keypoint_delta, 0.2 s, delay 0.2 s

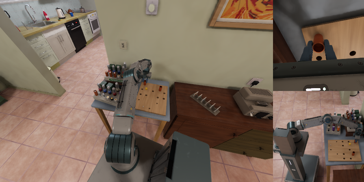R 93 709 802, 0 100 0, 94 0 -35, 27. Base. Head -67 47. Camera 772, 0 73 68, 100 0 0

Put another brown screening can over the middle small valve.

R487450495526501491476501510 B500500500 E500500
